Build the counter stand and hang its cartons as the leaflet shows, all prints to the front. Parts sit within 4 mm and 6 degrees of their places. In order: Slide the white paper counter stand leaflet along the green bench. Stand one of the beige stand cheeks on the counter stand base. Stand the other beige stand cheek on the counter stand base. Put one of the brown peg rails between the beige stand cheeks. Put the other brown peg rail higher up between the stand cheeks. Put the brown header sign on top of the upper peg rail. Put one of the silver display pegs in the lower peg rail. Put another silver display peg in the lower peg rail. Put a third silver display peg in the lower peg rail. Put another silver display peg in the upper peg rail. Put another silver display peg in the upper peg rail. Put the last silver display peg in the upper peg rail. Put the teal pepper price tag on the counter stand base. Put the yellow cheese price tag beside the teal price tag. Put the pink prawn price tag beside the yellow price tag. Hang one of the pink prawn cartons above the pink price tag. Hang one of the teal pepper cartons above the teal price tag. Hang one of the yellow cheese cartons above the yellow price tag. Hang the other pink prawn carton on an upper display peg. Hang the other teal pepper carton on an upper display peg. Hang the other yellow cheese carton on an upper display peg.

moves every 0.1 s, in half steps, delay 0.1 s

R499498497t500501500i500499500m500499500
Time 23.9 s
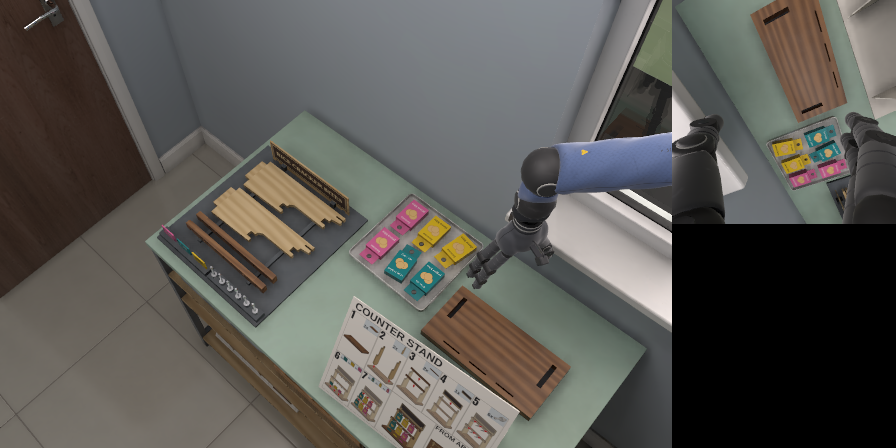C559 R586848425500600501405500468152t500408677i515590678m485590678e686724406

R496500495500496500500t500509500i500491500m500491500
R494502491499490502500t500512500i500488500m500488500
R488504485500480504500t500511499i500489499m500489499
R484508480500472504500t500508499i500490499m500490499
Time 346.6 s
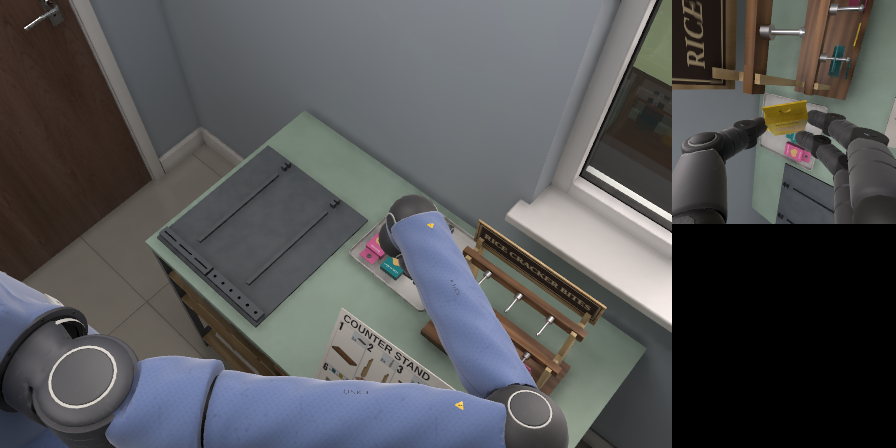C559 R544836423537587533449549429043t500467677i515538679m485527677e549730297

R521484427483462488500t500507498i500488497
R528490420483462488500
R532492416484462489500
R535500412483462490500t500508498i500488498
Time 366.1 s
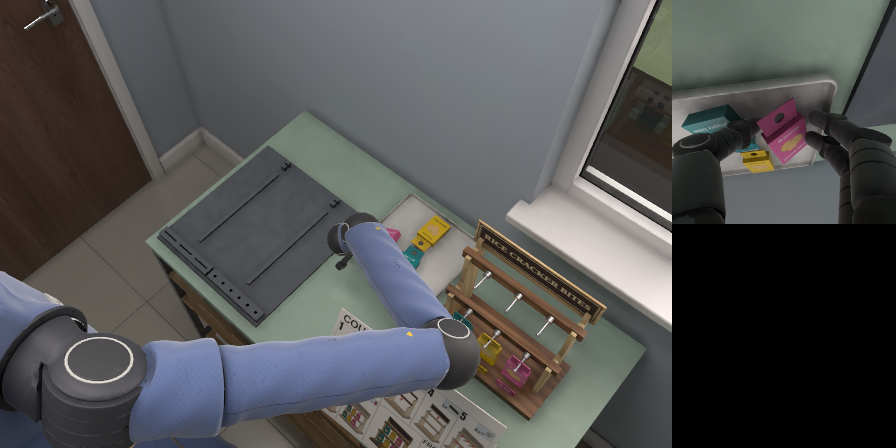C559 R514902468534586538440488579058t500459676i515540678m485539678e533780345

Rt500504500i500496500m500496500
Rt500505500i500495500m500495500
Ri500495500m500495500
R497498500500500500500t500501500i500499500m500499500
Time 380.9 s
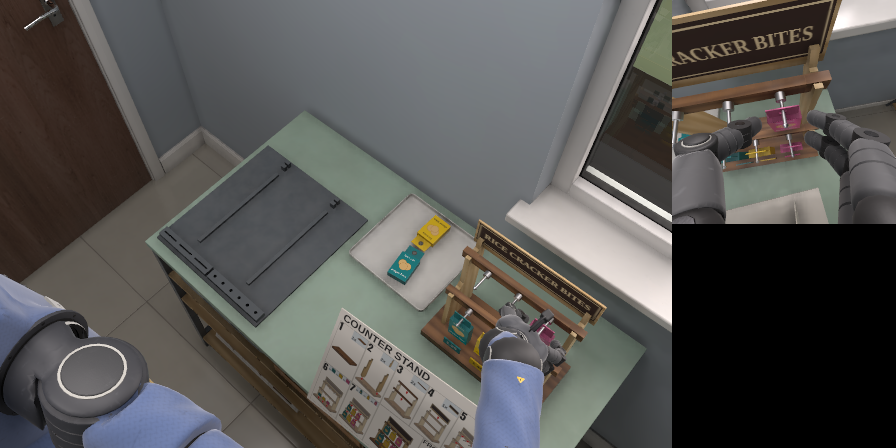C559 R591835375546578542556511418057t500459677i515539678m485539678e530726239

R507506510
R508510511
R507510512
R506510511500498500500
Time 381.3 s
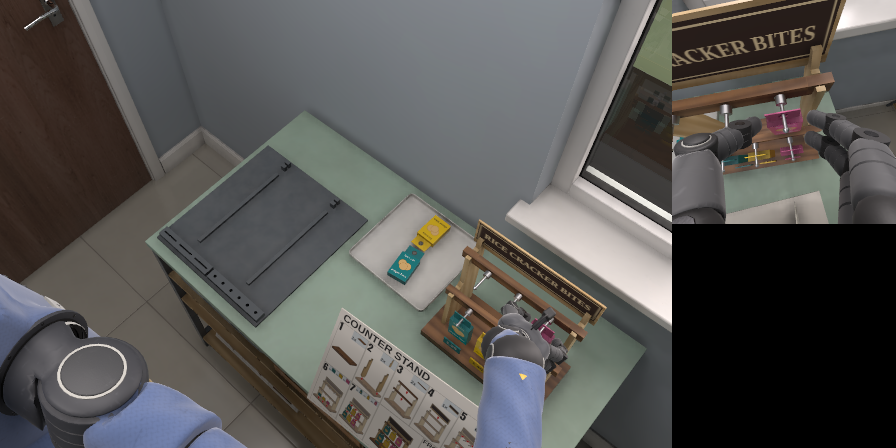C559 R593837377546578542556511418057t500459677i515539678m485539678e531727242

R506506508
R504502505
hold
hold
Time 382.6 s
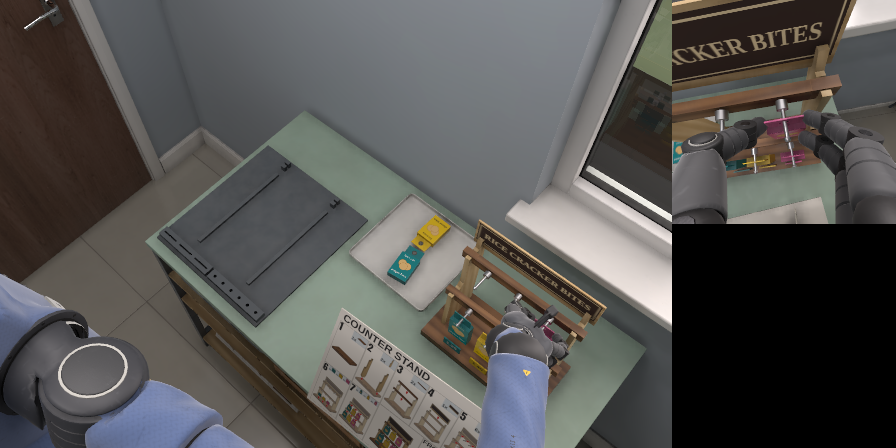C559 R594839379546578542557511418043t500466677i515533678m485530678e532728244

hold
Rm500499500
Ri500496500
hold
hold
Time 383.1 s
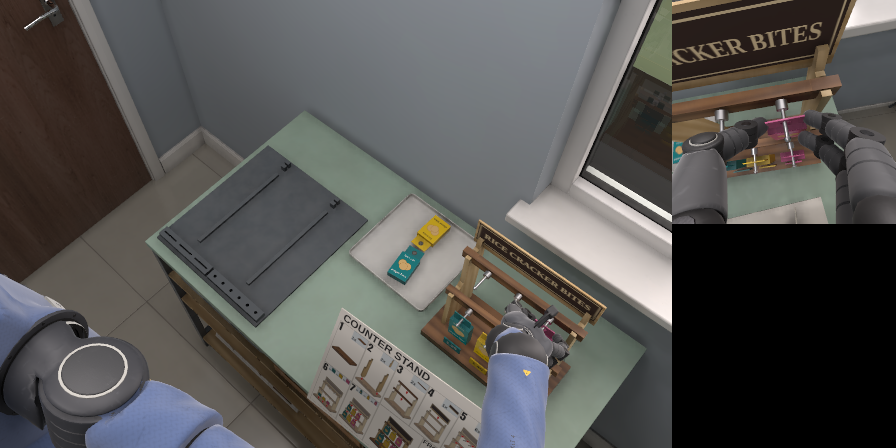C559 R595839379546578542557511418041t500468676i515534678m485530677e532728244

R497494500
R496492498
R494492499500502500500
R493496500498502501500
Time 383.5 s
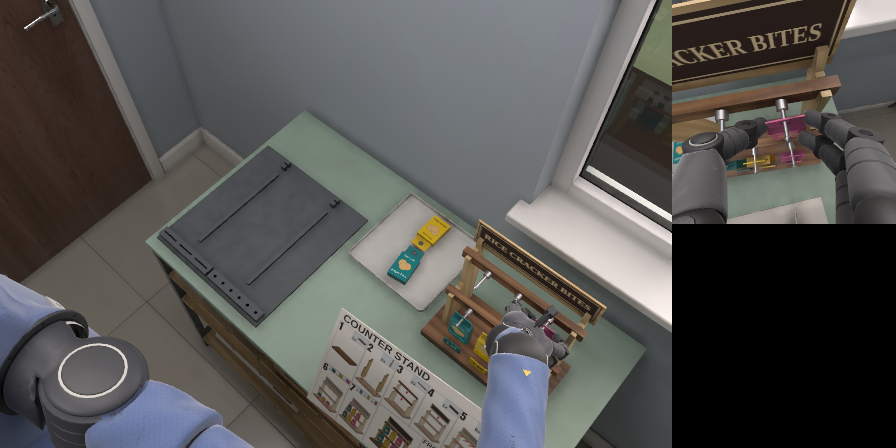C559 R594839379546578542557511418041t500468677i515533679m485530677e532728244

hold
R497500500
R497500500
hold
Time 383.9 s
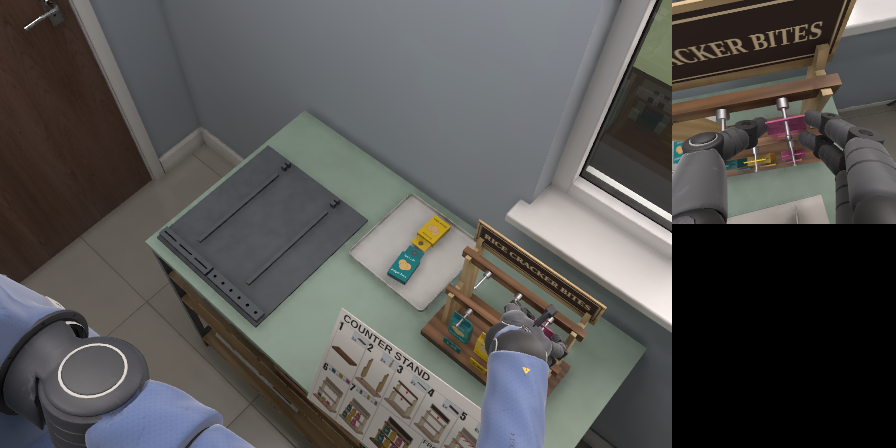C559 R594839379546579542556511418041t500468677i515533679m485530677e532728244

hold
hold
Rt500501499i500498499
Rt500501500i500499500
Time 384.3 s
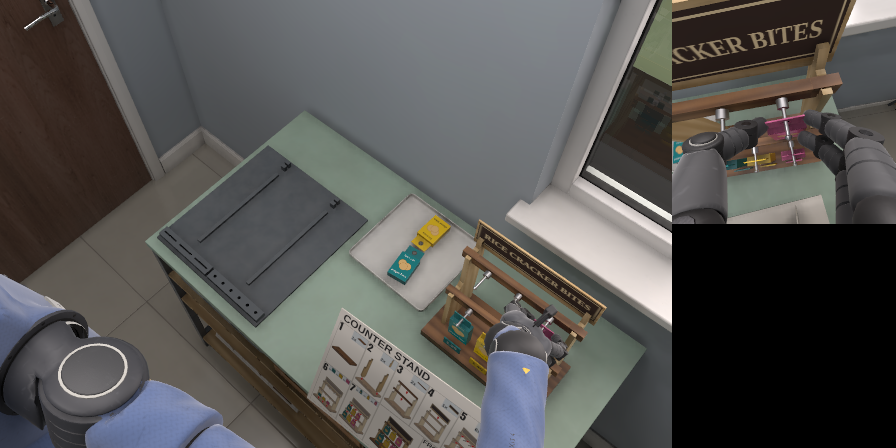C559 R594839379546579542556511418041t500468676i515533679m485530677e533728244

Rt500498500i500502500m500502500
Rt500497500i500503500m500503500
Rt500496500i500504500m500505500
Rt500494500i500505500m500506500
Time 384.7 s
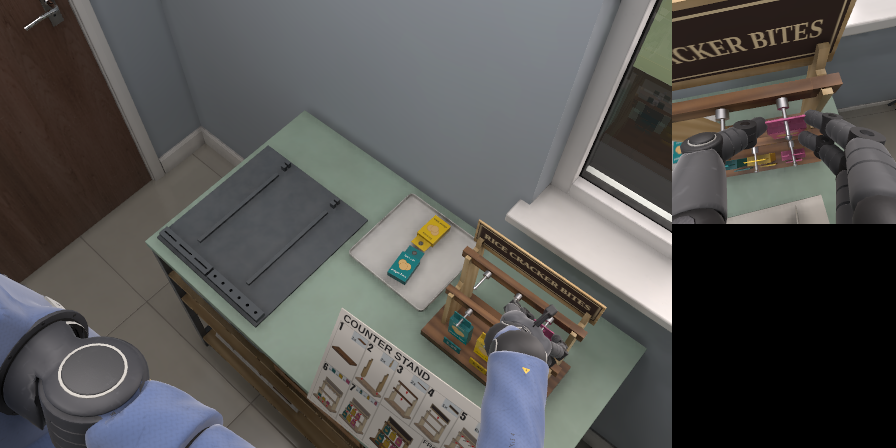C559 R594839379546579542556511418045t500466676i515535679m485531677e533728244

Rt500495500i500503500m500506501
hold
hold
Rt500499500
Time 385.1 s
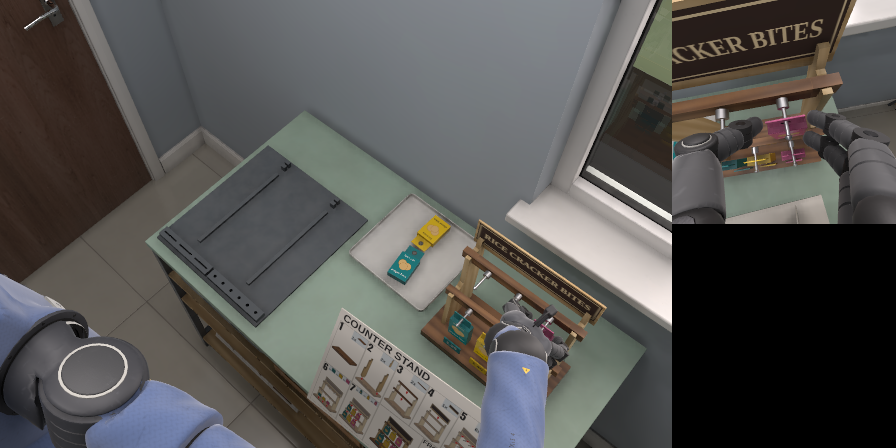C559 R594839379546579542556511418055t500460676i515539679m485538678e533728244

R494492495
R486486488
R482480483
R481478481m500501500
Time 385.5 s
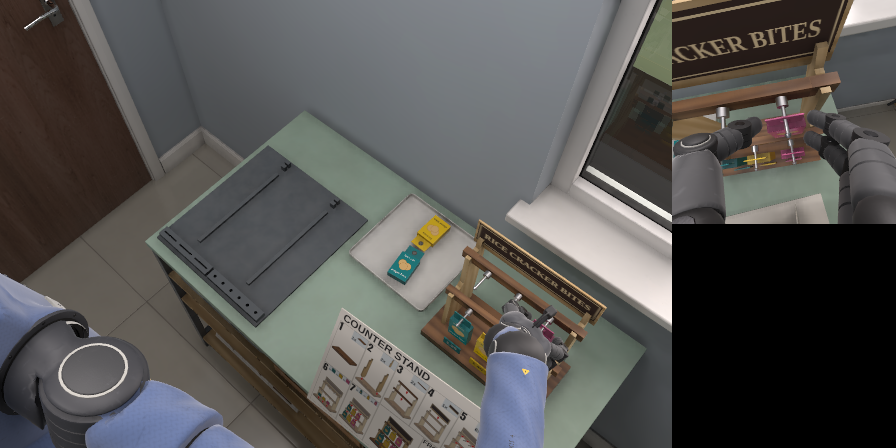C559 R593838378546579541556511418056t500460676i515539679m485538678e532727243

R485484486
hold
hold
R498496501
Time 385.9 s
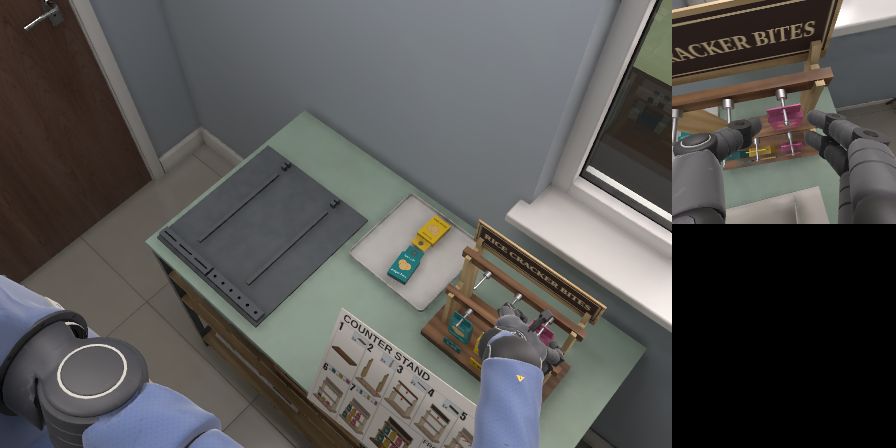C559 R590836375546578542556511418057t500460676i515539679m485539678e530726240

hold
R494484495t500499500m500501500
R488468491
R479452498
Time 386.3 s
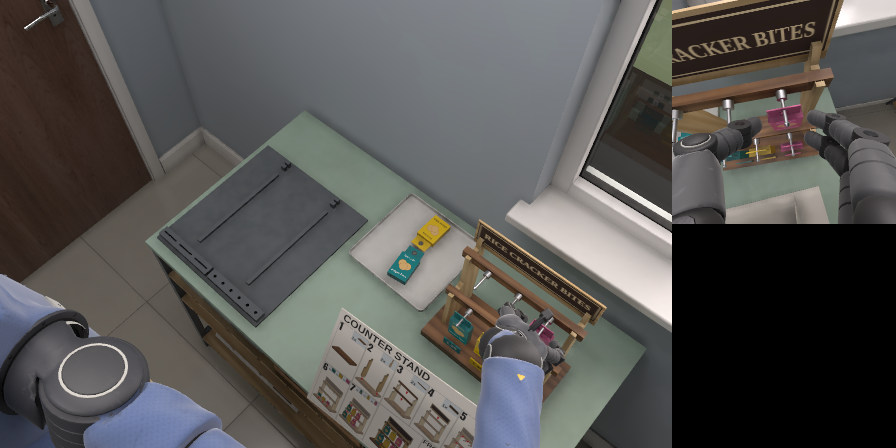C559 R590835375546579542556511418057t500460676i515539679m485539678e530726240

R464444519
R449456545497500500500
R436486568496500501500
R427504576492500503500
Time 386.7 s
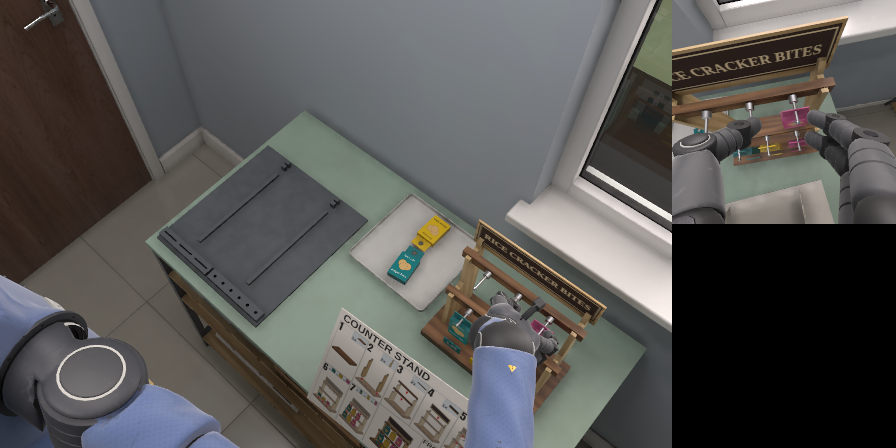C559 R584826379546578541556511418058t500459676i515539679m485540678e530725240

R415506570486498508500
R407500559481496511500
R403496550478496514500e542512603
R404500549476496515500
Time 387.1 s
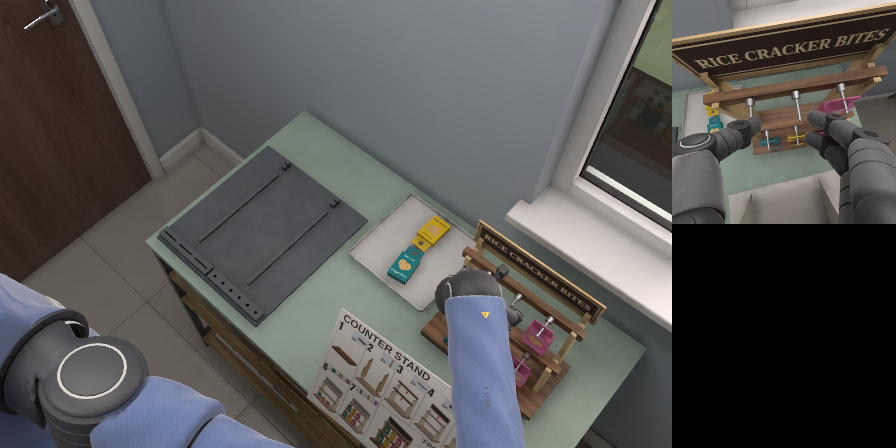C559 R568827393541584536557507418058t500459676i515539679m485540678e538730257

R406510555470494517500
R416528565469494518500
R434542572470494520500e526510660
R448554574471494521500e517492661
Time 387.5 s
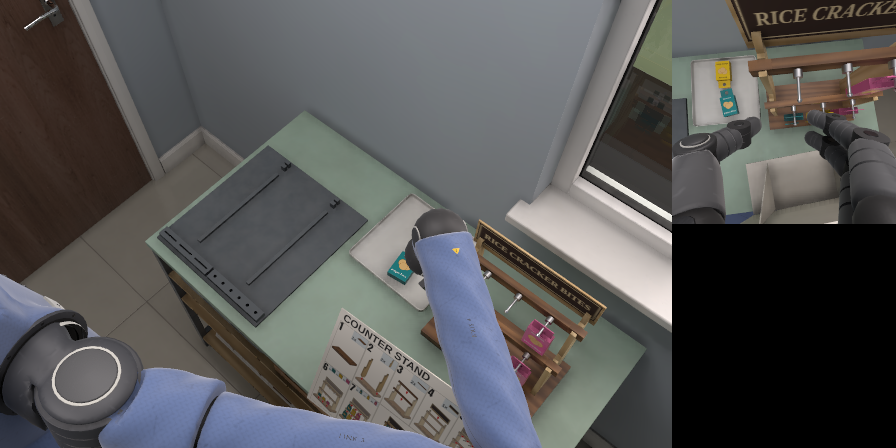C559 R549830405530593522560500420058t500459676i515539679m485540678e546733284

R462558576473494520500e511472659
R470564577474494519500
R479566575476494518500e491474659
R485568574477494519500
